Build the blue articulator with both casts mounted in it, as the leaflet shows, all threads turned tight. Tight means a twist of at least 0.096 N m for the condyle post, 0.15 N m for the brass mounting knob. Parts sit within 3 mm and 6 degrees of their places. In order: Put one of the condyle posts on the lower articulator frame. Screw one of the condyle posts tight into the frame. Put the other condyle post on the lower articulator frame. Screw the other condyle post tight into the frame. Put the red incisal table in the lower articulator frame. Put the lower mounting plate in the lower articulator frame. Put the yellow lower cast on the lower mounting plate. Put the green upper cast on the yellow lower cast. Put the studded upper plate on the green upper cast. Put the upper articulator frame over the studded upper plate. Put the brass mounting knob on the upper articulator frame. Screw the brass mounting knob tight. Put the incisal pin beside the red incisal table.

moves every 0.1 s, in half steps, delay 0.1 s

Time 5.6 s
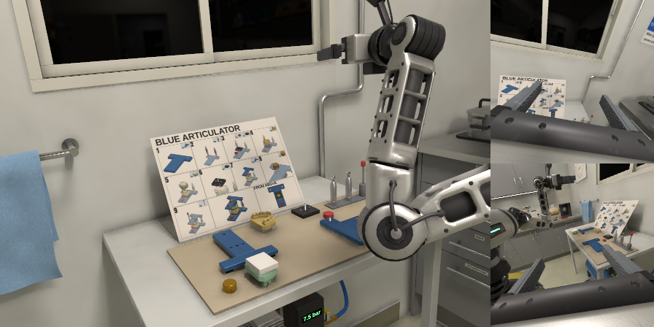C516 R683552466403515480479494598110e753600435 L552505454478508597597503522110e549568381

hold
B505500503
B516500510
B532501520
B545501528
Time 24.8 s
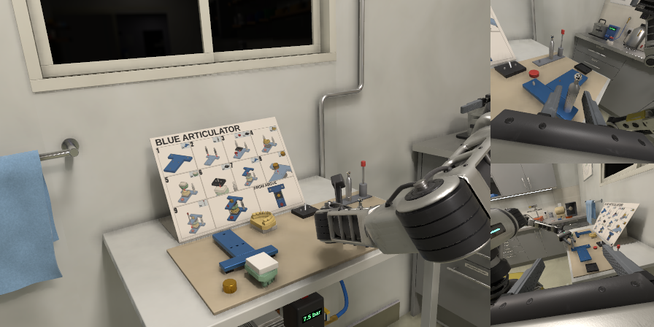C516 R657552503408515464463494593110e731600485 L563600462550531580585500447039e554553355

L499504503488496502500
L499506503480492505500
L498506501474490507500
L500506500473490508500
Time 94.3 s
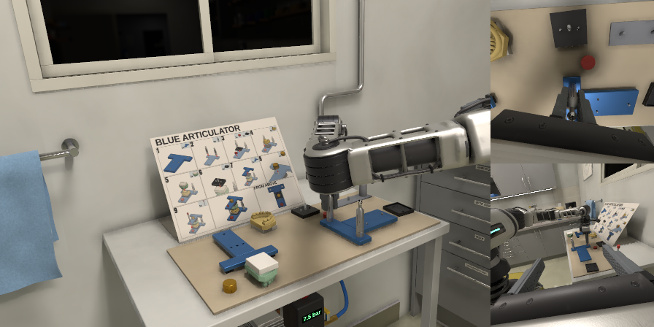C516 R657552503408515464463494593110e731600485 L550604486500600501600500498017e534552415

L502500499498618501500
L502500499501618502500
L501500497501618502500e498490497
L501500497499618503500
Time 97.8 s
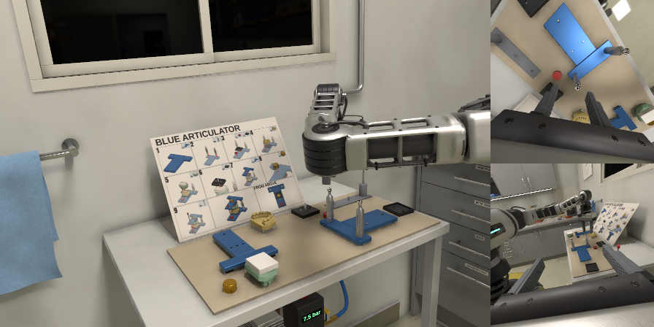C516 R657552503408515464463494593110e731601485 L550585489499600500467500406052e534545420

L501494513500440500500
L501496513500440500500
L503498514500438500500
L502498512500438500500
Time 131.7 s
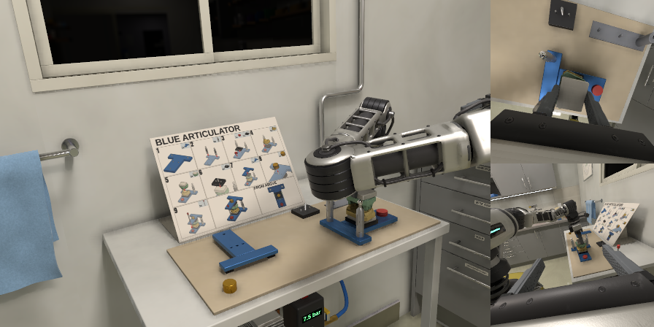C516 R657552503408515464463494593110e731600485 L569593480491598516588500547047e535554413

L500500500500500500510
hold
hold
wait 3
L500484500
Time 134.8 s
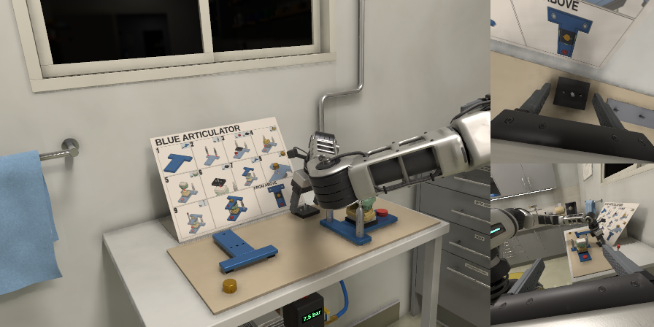C516 R657552503408515464463494593110e731600485 L537614511481593532586500551079e538564421

L498512501
hold
hold
L500500500
L500500500500500500460
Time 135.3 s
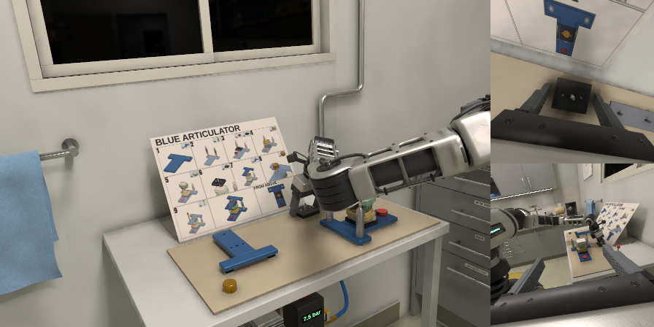C516 R657552503408515464463494593110e731600485 L536616511481593532586500551079e538564422

L500500500500500500460
L500500500500500500460
L500500500500500500490
L500496500500500500490
L500482500500500500490
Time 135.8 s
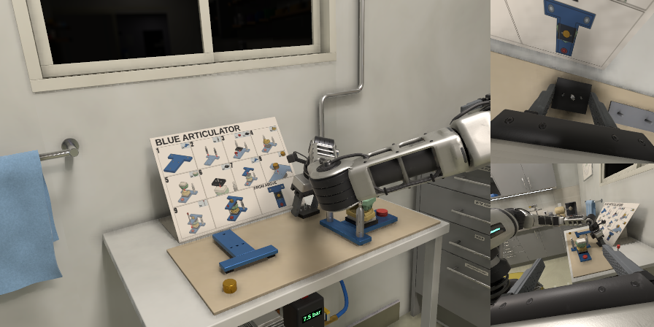C516 R657552503408515464463494593110e731600485 L536615511481593532586500551062e538564422

L500466500
L500458500
L500462500
L500478500
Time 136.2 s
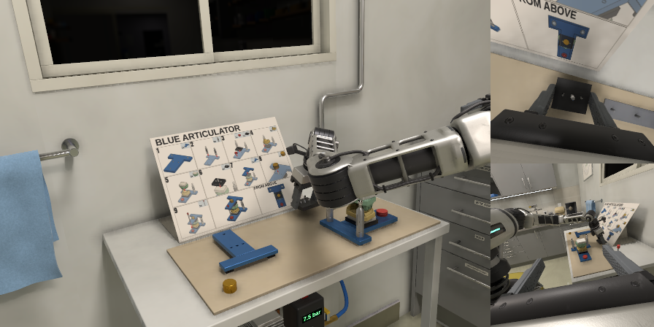C516 R657552503408515464463494593110e731600485 L536608511481593532586500551062e538562422

hold
hold
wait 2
L508482493500512500500
L519462485498524501500
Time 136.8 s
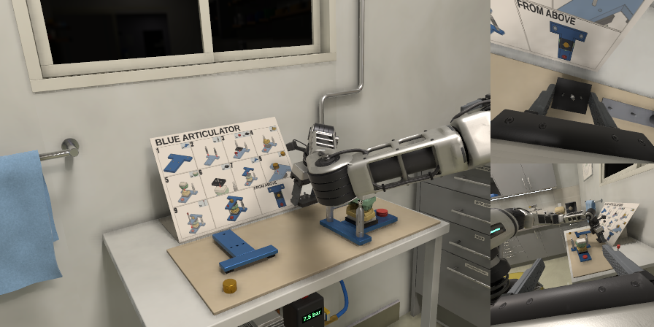C516 R657552503408515464463494593110e731600485 L537607511481593532586500550062e537561421

L530438476498540501500
L540424469498552501500
L542416465496558500500
L544420464496558500500
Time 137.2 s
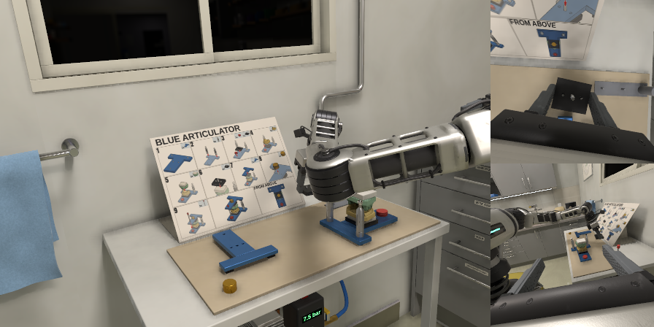C516 R657552503408515464463494593110e731600485 L543593505491593536598502521062e535555416

L546444463497560502500
L545470461497560502500
L545488461497560502500
L545498461498560501500
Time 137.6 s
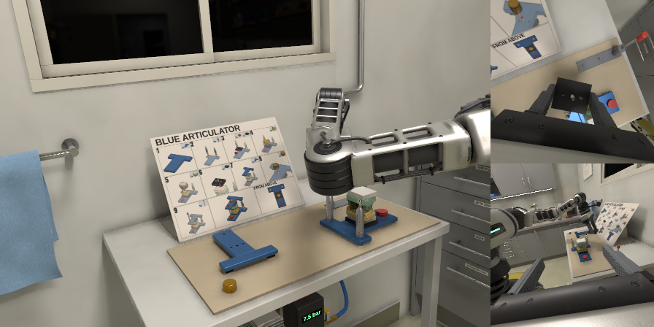C516 R657552503408515464463494593110e731600485 L553582497505594534597503477062e534551411

L545502461498558501500
L542500460499558503500e498488480
L542500460499560503500
L542500460499558503500
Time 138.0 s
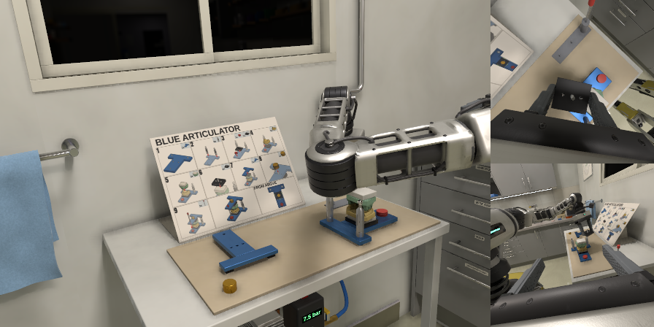C516 R657552503408515464463494593110e731601485 L562582489517594529578505437062e533549406

L540504461499554503500
L534508467501548502500
L522520478500532500500
L510530490500514500500
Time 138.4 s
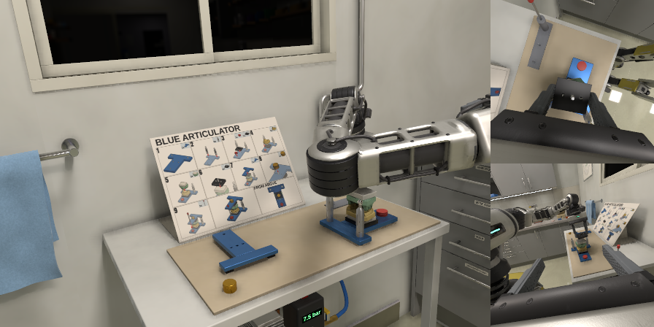C516 R657552503408515464463494593110e731601485 L570584481525595521549507413062e533549403

L503522498
hold
hold
hold
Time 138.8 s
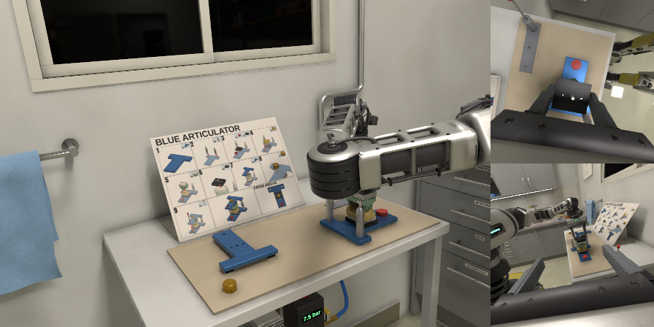C516 R657552503408515464463494593110e731601485 L571587481525595520546506412062e533550403

hold
L497504499
L497508499501500502500
L497510499
L500508500
L498504501
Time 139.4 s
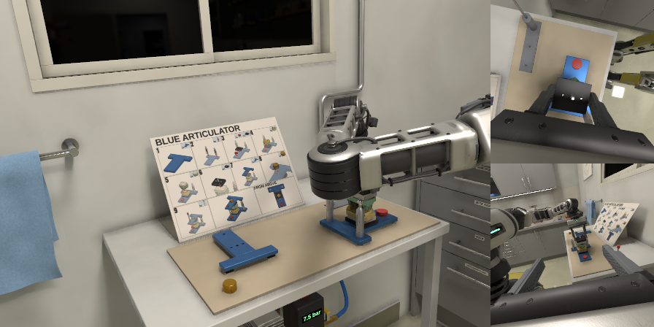C516 R657552503408515464463494593110e731601485 L571589481524595520546507412062e533550402

L497502502
L496502500497500495500
L498502501497500490500
L498504501496500489500
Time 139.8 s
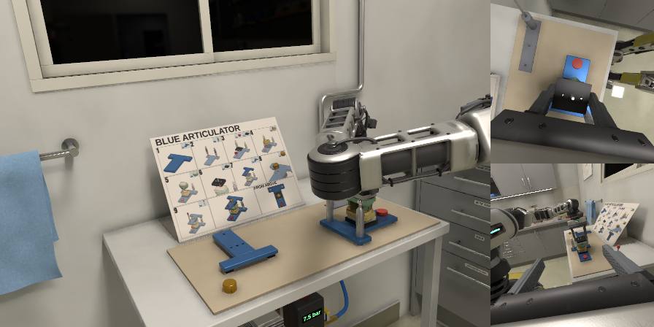C516 R657552503408515464463494593110e731601485 L570590481527594519546505412062e534550402

L500504500497500490500
L500506500499500494500
L502506499
L502504499
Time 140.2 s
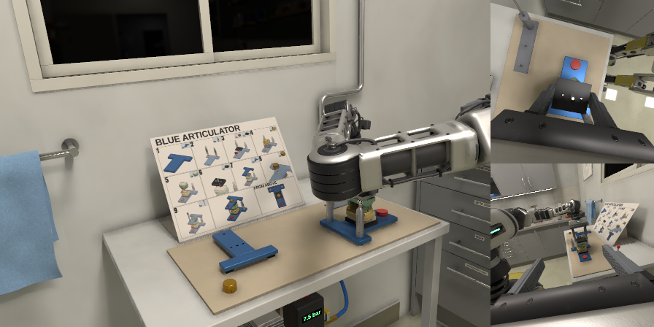C516 R657552503408515464463494593110e731601485 L570590481532593518546501411062e534551402

hold
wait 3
L500500500
hold
hold
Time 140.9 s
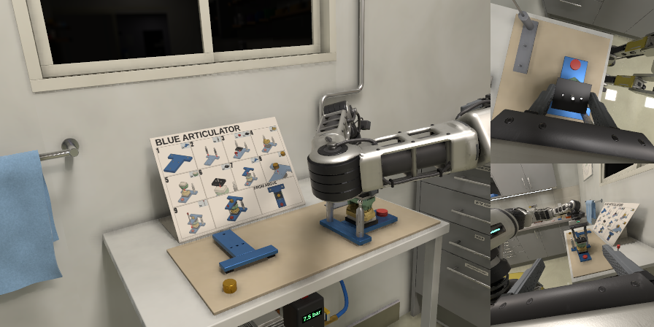C516 R657552503408515464463494593110e731601485 L570591481533593518546501411062e534551402

hold
L500500500500500500511
hold
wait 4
L496480497
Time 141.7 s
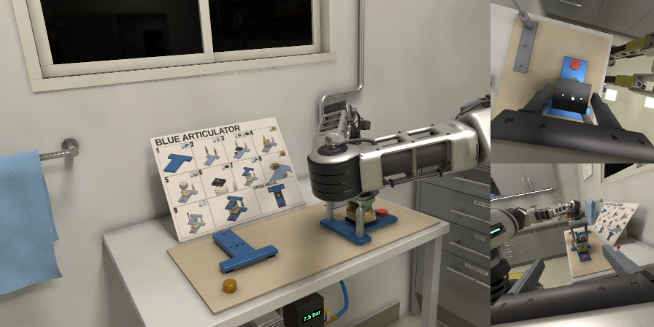C516 R657552503408515464463494593110e731601485 L570591481533593518546501411073e534551402

L491462496500498500500
L472456491500488500500
L452464483500476500500
L423480477502458499500
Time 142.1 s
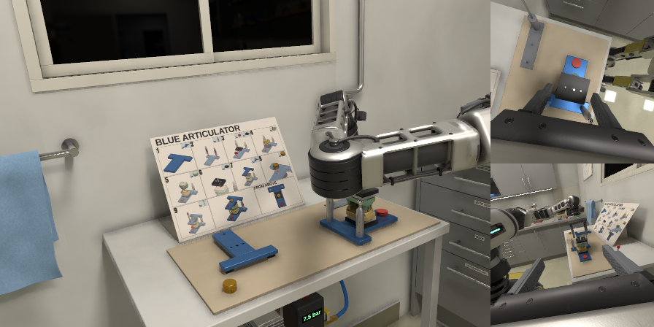C516 R657552503408515464463494593110e731601485 L564582479531593521554501416073e534547398

L402500472501444497500
L391510469501438497500
L389514470502438499500
L389520470502438499500
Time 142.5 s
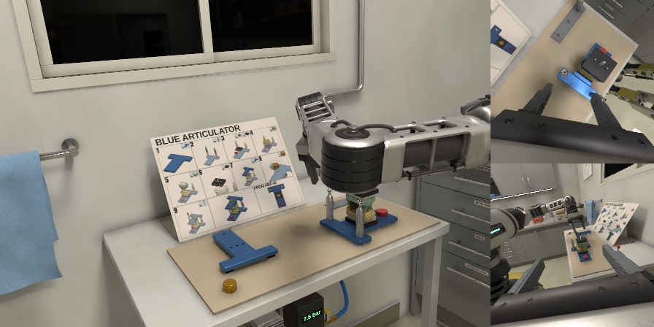C516 R657552503408515464463494593110e731601485 L542584473520592533585500447073e536539383

L390524467502438499500
L390528467503438501500
L392532466501438502500
L395536467501440502500
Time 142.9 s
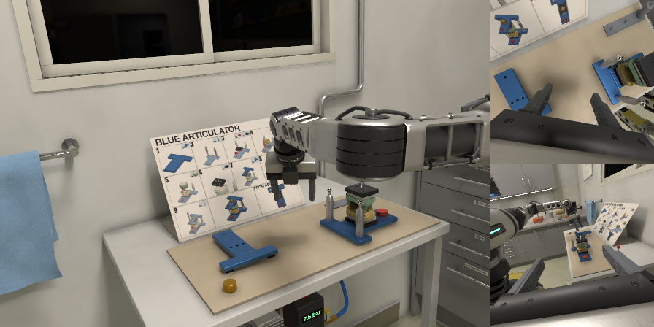C516 R657552503408515464463494593110e731601485 L518590466504592540600500491073e540534376

L395538467503442501500
L396542466503442501500
L402542468501444502500
L423536477501456502500
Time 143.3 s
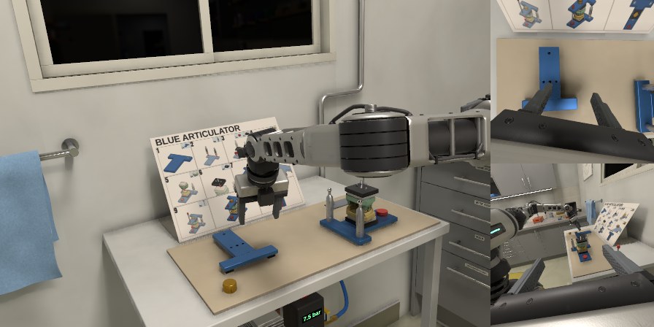C516 R657552503408515464463494593110e731601485 L496598458486591539594500533073e539534376

L447526484501470502500
L472512491501484502500
hold
hold
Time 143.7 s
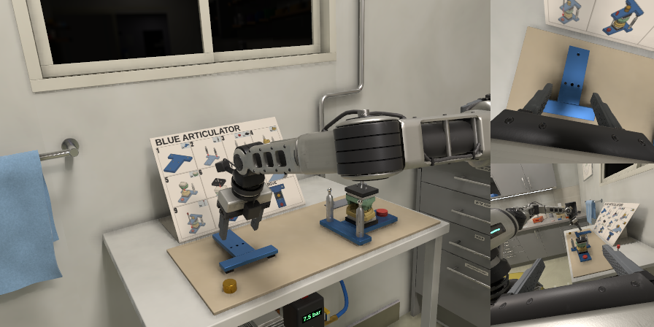C516 R657552503408515464463494593110e731601485 L489601456480591537589500546073e539535377

hold
hold
L498516505
L498532508
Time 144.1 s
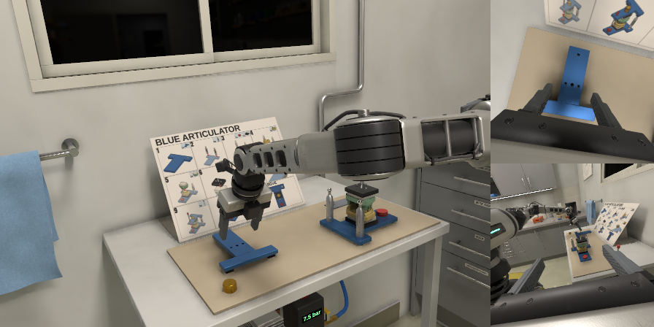C516 R657552503408515464463494593110e731601485 L489602456480591537589500546073e538535378

L497546511
L495546512
L496538509
L498526505
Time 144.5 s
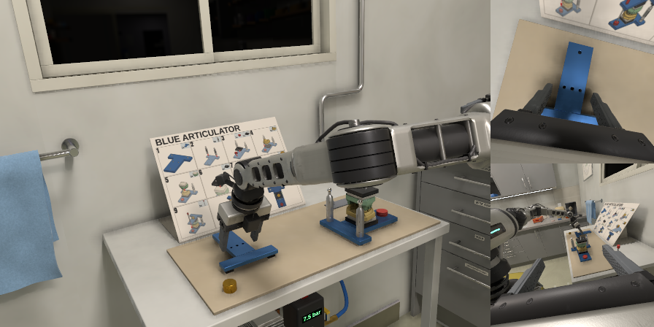C516 R657552503408515464463494593110e731601485 L488612459480591537589500546073e537540381

L498512501
hold
hold
hold
L500500500500500500460
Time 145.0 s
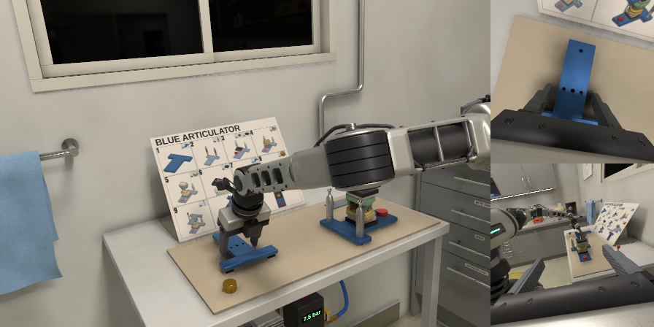C516 R657552503408515464463494593110e731601485 L488613459480591537589500546073e537540382

L500500500500500500460
L500500500500500500460
L501500502500500500490
L500490500500500500490
L500474500500500500490
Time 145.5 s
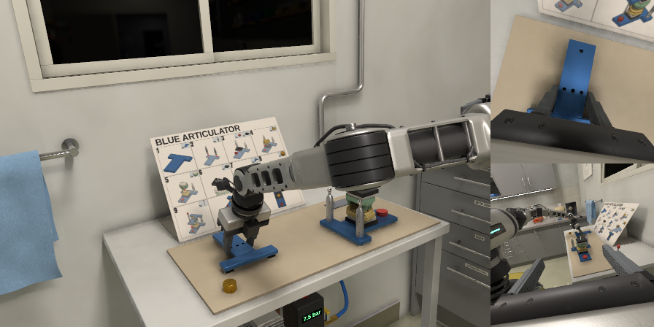C516 R657552503408515464463494593110e731601485 L488613459480591537589500546051e537540382

L498458501
L500454500
L500464500
hold
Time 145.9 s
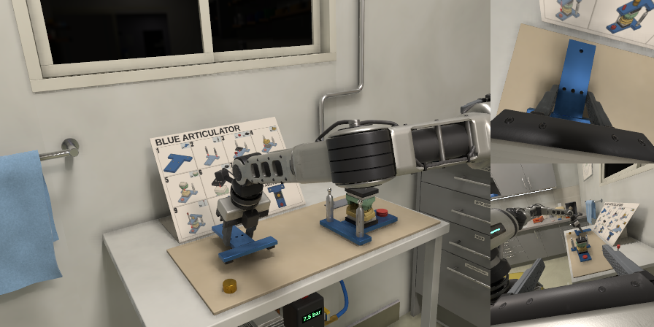C516 R657552503408515464463494593110e731601485 L488605459480591537589501546051e537538380

hold
L500498500
hold
hold
L519488505500510500500
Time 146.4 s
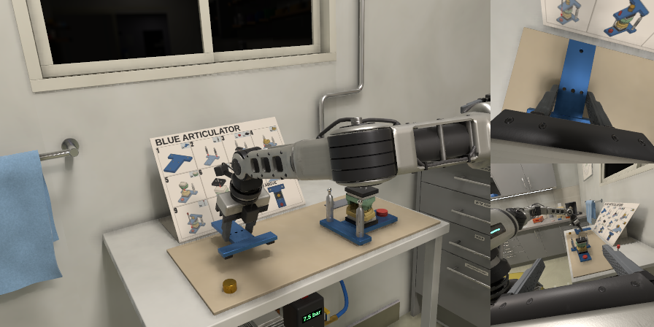C516 R657552503408515464463494593110e731601485 L488605459480591537589500546051e537538380

L541476512500522500500
L566462520500536500500
L584452524500548500500
L595450527500552500500e506494485
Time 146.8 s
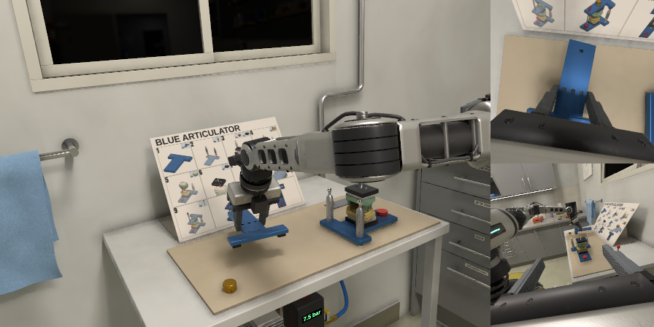C516 R657552503408515464463494593110e731601485 L501598463490591541597501523051e539535377

L598450528501554497500
L599452530501556497500
L601456529500556500500
L604460527500558500500
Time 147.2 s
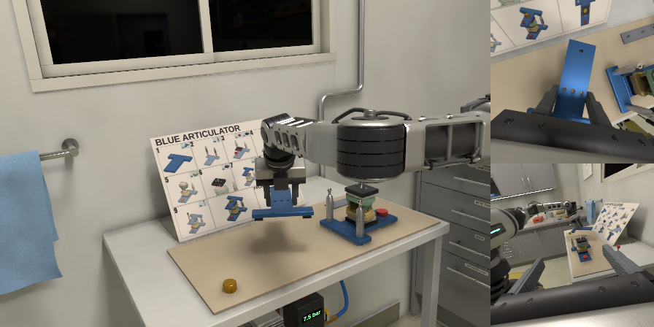C516 R657552503408515464463494593110e731601485 L521588469507591542598501483051e539535377

L604462527500558500500
L604466527499558498500
L604470527499558498500
L606476526502560499500
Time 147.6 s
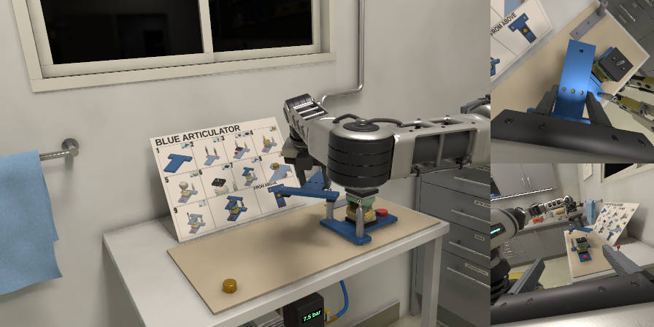C516 R657552503408515464463494593110e731601485 L541581473522591535585500447051e537538381

L606480526502560499500
L598484523500556500500
L585490521500548500500e492526571
L556508514500532500500e496514541
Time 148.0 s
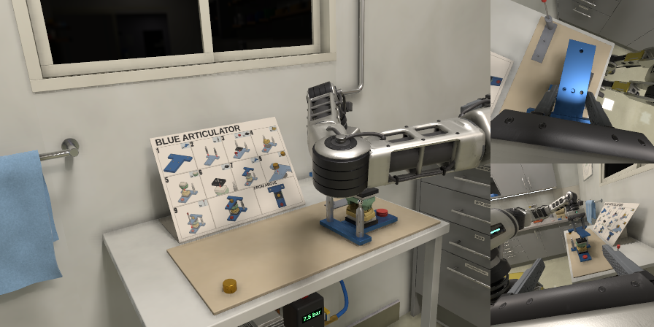C516 R657552503408515464463494593110e731601485 L565577479535591522552501415051e533547398

L526524506500514500500
L506522499
hold
hold
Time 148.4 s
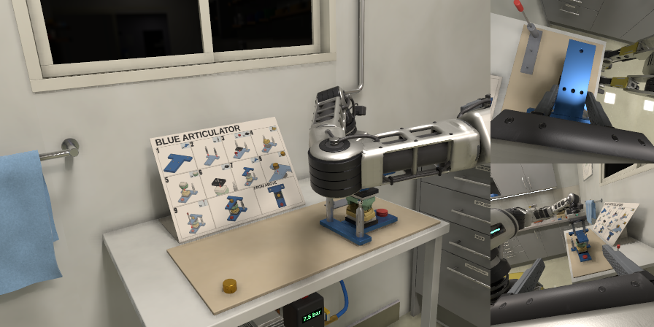C516 R657552503408515464463494593110e731601485 L568581480537591520546501411051e533548400

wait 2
L500500500
L500506500501502497500
L500510500
L500510500502500499500
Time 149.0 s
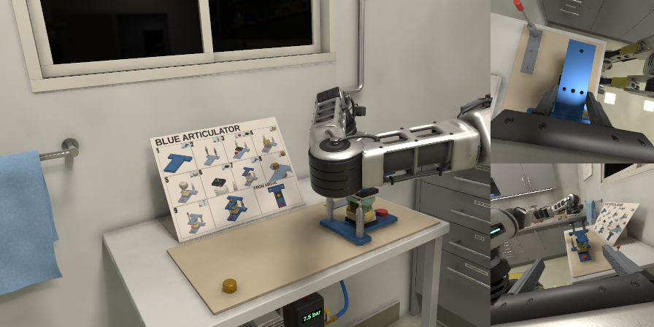C516 R657552503408515464463494593110e731601485 L568582480537591520546500411051e533548400

L500508500
L500510500
L500510500
L500510500
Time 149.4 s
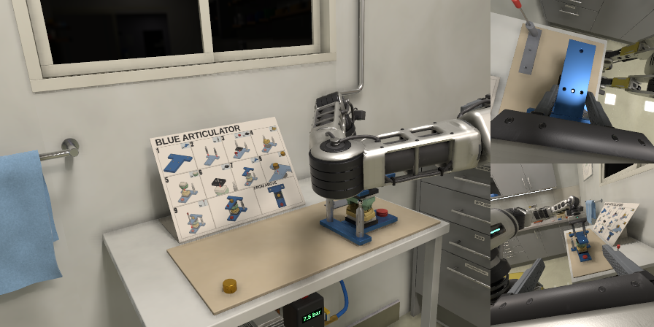C516 R657552503408515464463494593110e731601485 L568584480538590520546501411051e534548399

L500510500
L500510500
L500510500
L500510500
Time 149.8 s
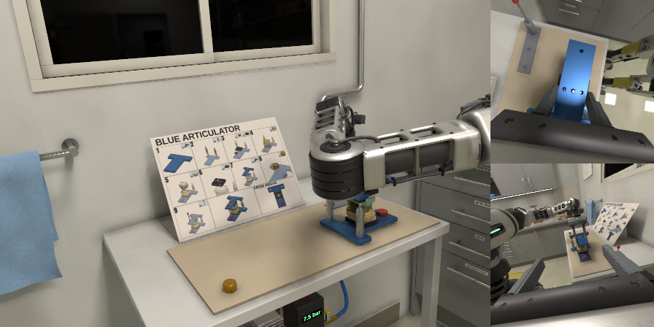C516 R657552503408515464463494593110e731601485 L568587480538590520546501411051e534549399

L500506500
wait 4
L500498500
hold
hold
hold
L500500500500500500511
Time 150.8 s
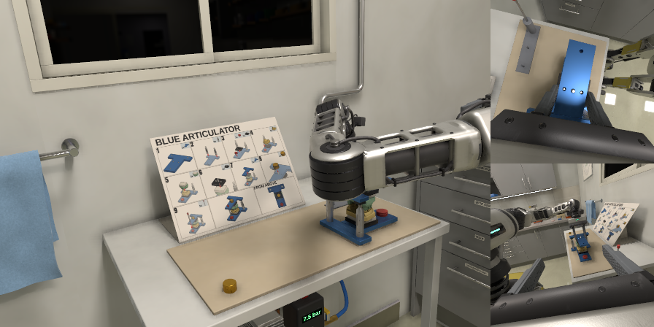C516 R657552503408515464463494593110e731601485 L568588480538590520546501411051e534549399

hold
hold
hold
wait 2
L496482497
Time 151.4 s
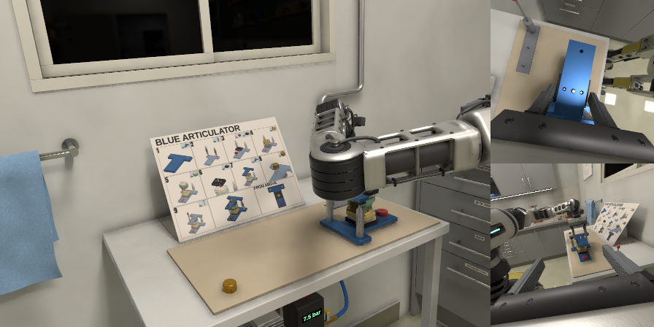C516 R657552503408515464463494593110e731601485 L568588480538590520546501411062e534549399

L489464492500498500487
L469462481498484501500
L448474469496468505500
L430490457492454507500
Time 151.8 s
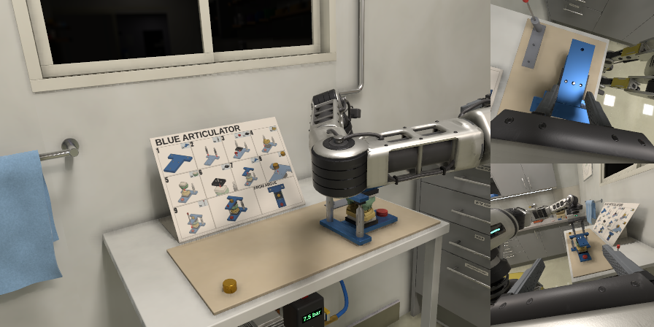C516 R657552503408515464463494593110e731601485 L562581476534591523556500417049e534545393

L417504450490444508500
L412510444489440509500
L411512442489440509500
L412516441488438507500
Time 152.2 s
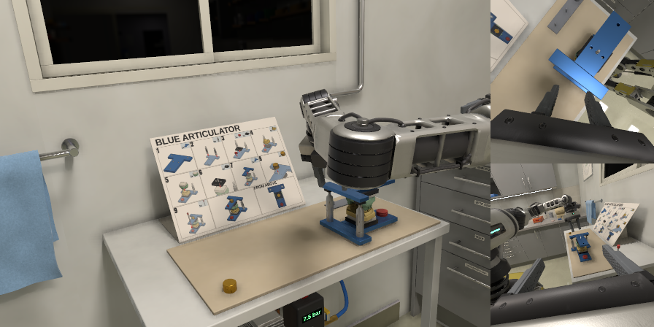C516 R657552503408515464463494593110e731601485 L543582464517595527586499448049e538536378

L412518441488438507500
L412520441487438505500
L412524441487440501500
L414526440487440501500e510488485
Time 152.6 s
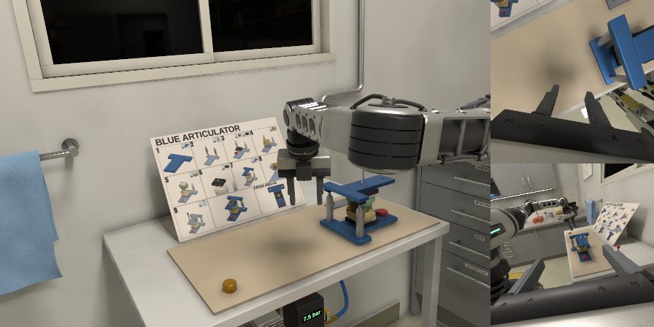C516 R657552503408515464463494593110e731601485 L527586453504597523599499487049e542530371

L415526438487438501500e508494489
L416528439486438499500e503496496
L418532438486440496500e497502504
L418538440488440495500
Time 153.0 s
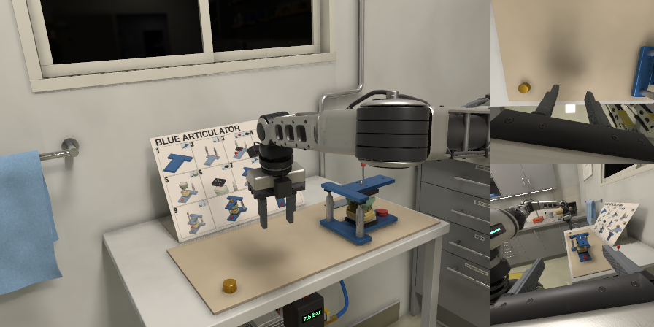C516 R657552503408515464463494593110e731601485 L506593439497599512593498537049e543529370

L418540440488438495500
L418540440489440492500
L425538443489442492500
L441530455491454496500
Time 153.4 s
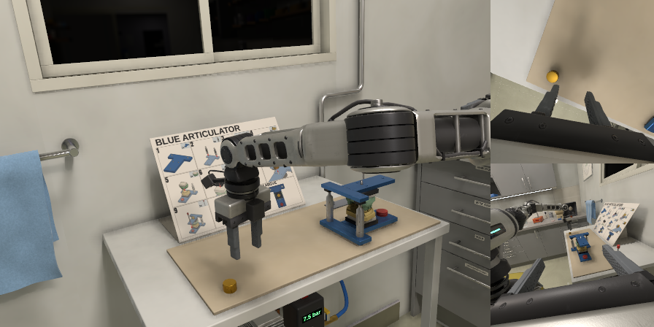C516 R657552503408515464463494593110e731601485 L489602426499600503567498574049e540533374

L458520471494468497500
L480510484497484499500
hold
hold
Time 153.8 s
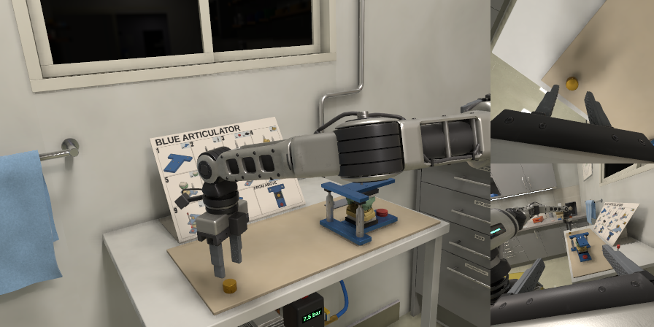C516 R657552503408515464463494593110e731601485 L483604421500600500555500584049e539535377

hold
hold
L498516501
L498532501
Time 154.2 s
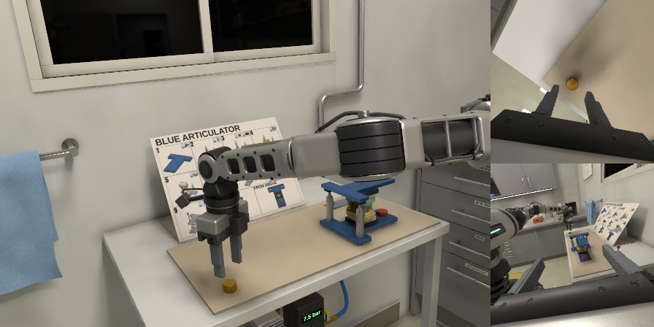C516 R657552503408515464463494593110e731601485 L483605422500600500555500583049e539536377

L498544501
L500546500
L500538500
L500526500
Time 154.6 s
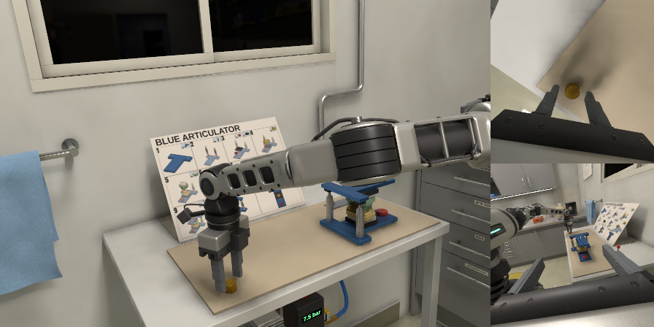C516 R657552503408515464463494593110e731601485 L483614422500600500555500583049e538537379

L500512500
hold
hold
L500500500500500500460
L500500500500500500460
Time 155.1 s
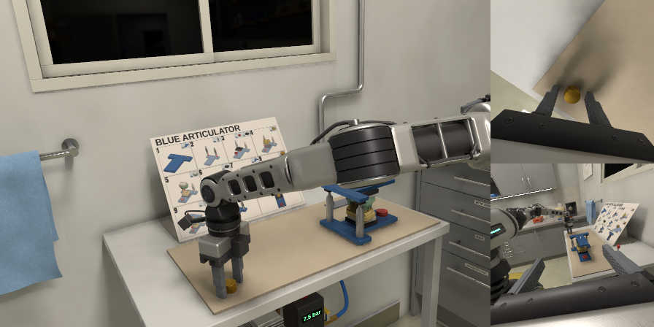C516 R657552503408515464463494593110e731601485 L483616422500600500555500583049e538538380

L500500500500500500460
hold
L500496500
L500482500
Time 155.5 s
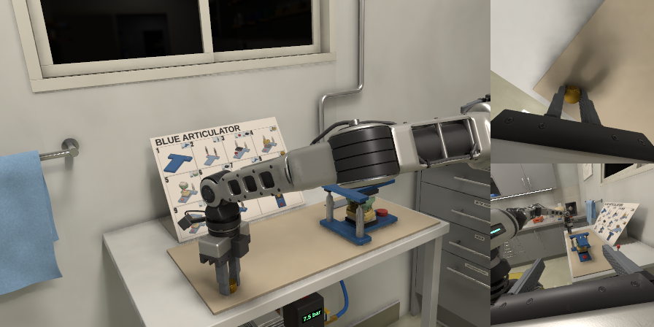C516 R657552503408515464463494593110e731601485 L483616422500600500555500583027e538538380

L500466500
L500458500
L500462500
L500478500499500498500
